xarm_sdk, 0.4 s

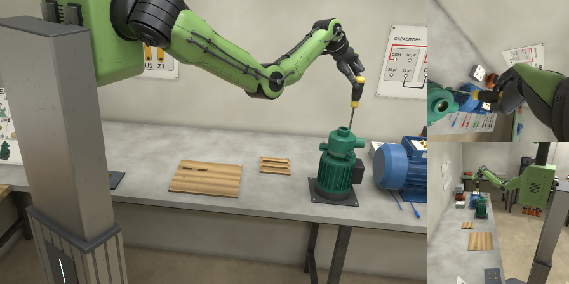R 694 -443 384, 4 -61 -79, 98 18 -10, 30, tips 15 23 125, 24 68 126, 6 68 126, -10 40 66. Base. Camera -530 -760 767, 72 52 -46, 60 -80 2
arm.set_servo_cartesian([694.4, -443.0, 383.8, -173.0, 37.4, 104.9])
arm.set_gripper_position(263)
arm.move_thumb(14.7, 23.5, 124.7)
arm.move_index(23.7, 67.9, 126.0)
arm.move_middle(6.4, 68.4, 125.8)
arm.move_ring(-9.8, 40.3, 65.7)
base.move(0.0, 0.0, 0.0)

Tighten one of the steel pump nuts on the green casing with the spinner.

arm.set_servo_cartesian([696.1, -444.2, 383.9, -173.0, 26.3, 92.9])
arm.set_gripper_position(108)
arm.move_thumb(16.8, 44.1, 119.0)
arm.move_index(23.1, 58.8, 123.0)
arm.move_middle(5.5, 59.4, 122.0)
arm.move_ring(-9.8, 40.3, 62.7)
